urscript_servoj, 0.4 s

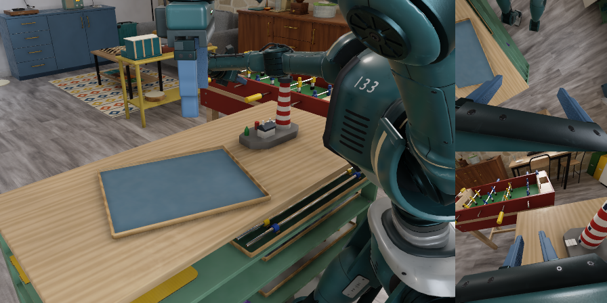R joints 73 58 -80 27 30 -93 -78, 346 -793 186, -57 -66 -49, -76 65 1, 31. L joints 148 35 -115 96 -44 98 -126, 383 163 452, 0 0 -100, 0 100 0, 110. Torso joints 431. Base. Camera 310 679 622, 5 -89 -45, -100 -5 -1
servoj([1.2809, 1.0134, -1.3933, 0.4665, 0.5228, -1.6180, -1.3637]) # right
rq_move(183) # right
servoj([2.5773, 0.6157, -2.0041, 1.6815, -0.7721, 1.7111, -2.2004]) # left
rq_move(0) # left
set_torso([0.431])
set_base([0.000, 0.000, 0.0000])

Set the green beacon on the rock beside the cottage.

halt
